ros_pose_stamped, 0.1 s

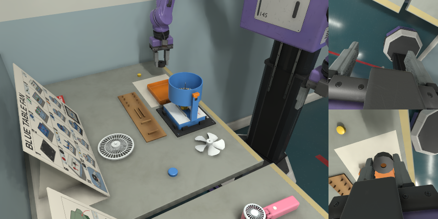R 421 -344 87, 0 0 -100, -95 32 -1, 39. L 410 334 207, 0 0 -100, 0 -100 0, 94. Base. Camera 1108 516 668, -50 -61 -61, -77 63 0
right_pose: {position: {x: 0.4209, y: -0.3443, z: 0.0866}, orientation: {x: -0.582, y: 0.813, z: -0.003, w: 0.000}}
right_gripper: {position: 0.0385}
left_pose: {position: {x: 0.4100, y: 0.3340, z: 0.2069}, orientation: {x: -1.000, y: -0.002, z: 0.002, w: 0.001}}
left_gripper: {position: 0.0940}
base: {forward: 0.0000, left: 0.0000, turn_left: 0.000}

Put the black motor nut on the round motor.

right_pose: {position: {x: 0.4324, y: -0.3161, z: 0.1035}, orientation: {x: -0.764, y: 0.645, z: -0.003, w: 0.001}}
right_gripper: {position: 0.0284}
left_pose: {position: {x: 0.4101, y: 0.3344, z: 0.2068}, orientation: {x: -1.000, y: -0.002, z: 0.001, w: 0.000}}
base: {forward: -0.0001, left: 0.0000, turn_left: 0.000}
